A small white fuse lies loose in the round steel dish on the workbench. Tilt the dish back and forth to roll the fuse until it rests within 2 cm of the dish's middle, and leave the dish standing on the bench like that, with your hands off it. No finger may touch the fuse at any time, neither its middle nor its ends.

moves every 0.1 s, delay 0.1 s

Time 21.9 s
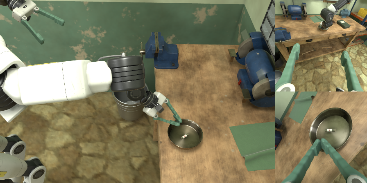C548 R552761435575564484445546430000e496654401 L418695502581543460456501410124e310636590

R492489501
hold
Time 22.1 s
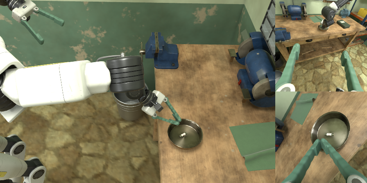C548 R550758435575564484445546430000e495653401 L418695501581543460455501410124e310636590

R501500500
hold
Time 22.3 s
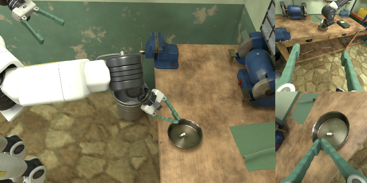C548 R550758435575564484445546430000e495652401 L418695502581543460455501410124e310636590

hold
R494489501
